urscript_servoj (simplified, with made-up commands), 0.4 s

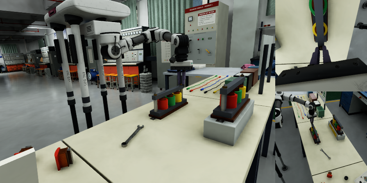R joints -83 107 97 118 78 77 -133, 629 181 126, 0 0 -100, -98 -19 0, 11. Torso joints 627. Base. Camera 1083 -609 312, -70 67 -25, 71 70 -7
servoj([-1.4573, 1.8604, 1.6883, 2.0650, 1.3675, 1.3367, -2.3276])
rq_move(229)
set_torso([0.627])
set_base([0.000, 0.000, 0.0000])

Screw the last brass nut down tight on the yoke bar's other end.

servoj([-1.4552, 1.8285, 1.6694, 2.0593, 1.3886, 1.3678, -1.8416])
rq_move(254)
